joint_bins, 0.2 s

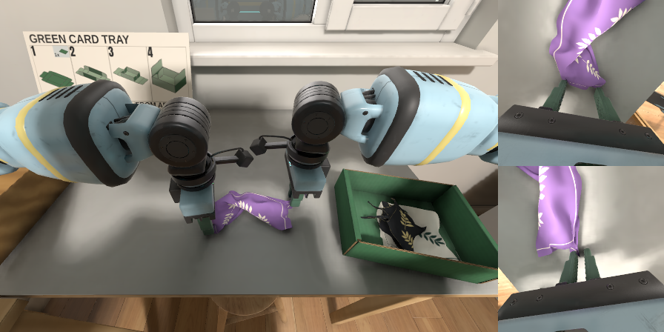R joints 133 30 -94 107 96 -89 -13, 486 -101 798, -2 -1 -100, 100 1 -2, 14. L joints 131 30 -91 115 95 -89 5, 442 85 794, -2 0 -100, -99 -17 2, 52. Torso joints 248. Base. Head 0 46. Camera 242 0 1149, 70 0 -72, 0 -100 0

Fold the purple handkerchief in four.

131 128 131 127 132 124 127 41 128 128 128 128 128 128 128 122 128 128 128 128 128 128
